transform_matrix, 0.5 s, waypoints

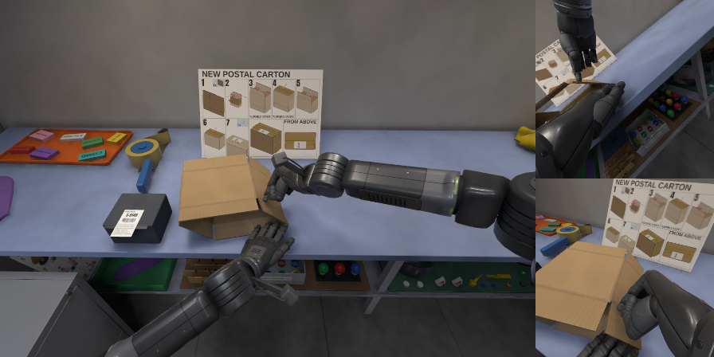R 591 -16 873, -3 53 -85, 100 6 0, 0, tips 21 44 80, 19 40 121, 6 43 74, -10 40 66, -22 39 60. L 461 -27 764, 23 -19 -96, -91 31 -28, 30, tips 55 -104 74, 27 -144 96, 4 -153 102, -17 -144 98, -40 -123 85. Base. Head -2 37. Camera 111 -3 1360, 75 -2 -66, -3 -100 0
right matrix: -0.051 0.998 -0.031 0.591 0.845 0.060 0.531 -0.016 0.532 0.001 -0.847 0.873; gripper: 0.000; thumb: 0.021 0.044 0.080; index: 0.019 0.040 0.121; middle: 0.006 0.043 0.074; ring: -0.010 0.040 0.066; little: -0.022 0.039 0.060
left matrix: -0.352 -0.908 0.229 0.461 -0.931 0.313 -0.188 -0.027 0.098 -0.279 -0.955 0.764; gripper: 0.030; thumb: 0.055 -0.104 0.074; index: 0.027 -0.144 0.096; middle: 0.004 -0.153 0.102; ring: -0.017 -0.144 0.098; little: -0.040 -0.123 0.085
base: 0.000 0.000 0.000
head: -0.031 0.653

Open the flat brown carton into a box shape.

right matrix: -0.051 0.998 -0.031 0.592 0.845 0.060 0.531 -0.029 0.532 0.001 -0.847 0.881; index: 0.018 0.044 0.122
left matrix: -0.354 -0.915 0.192 0.458 -0.929 0.322 -0.183 -0.028 0.105 -0.243 -0.964 0.757; gripper: 0.028; thumb: 0.056 -0.103 0.074; index: 0.027 -0.146 0.094; middle: 0.003 -0.148 0.108; ring: -0.014 -0.137 0.106
